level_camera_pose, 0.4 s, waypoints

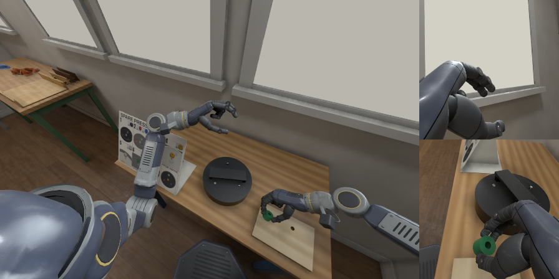R 217 564 139, -37 88 -31, -64 -1 76, 23, tips 15 27 124, 24 64 125, 6 64 125, -10 42 56, -22 41 51. L 64 308 353, 89 39 -22, -45 77 -46, 46, tips 15 -16 125, 23 -77 125, 6 -77 125, -10 -40 66, -22 -39 60. Base. Camera 1556, 0 74 67, 100 0 0
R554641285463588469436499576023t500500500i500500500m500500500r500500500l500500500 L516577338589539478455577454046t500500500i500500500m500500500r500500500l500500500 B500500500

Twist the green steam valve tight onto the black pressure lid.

R556633290444575465452506588008t501510498i499494498m500497499r499501499l500501499 Lr500500499
